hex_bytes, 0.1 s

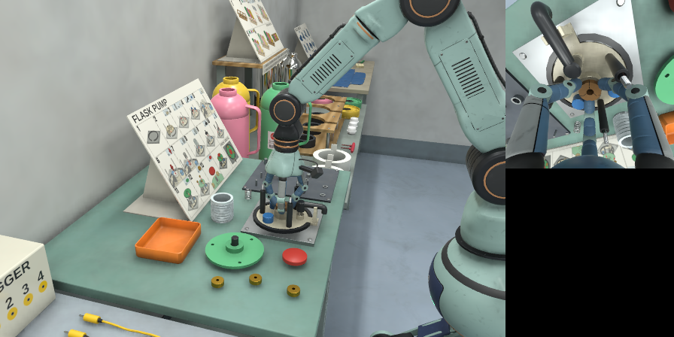R 83 519 936, 0 100 1, -94 0 -33, 29, tips 0 -22 146, 19 11 147, -21 11 146. Base. Camera 568, 1 41 91, 100 -1 0

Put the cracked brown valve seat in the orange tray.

8008007B9800800800E69800800800800800800800800800800800800
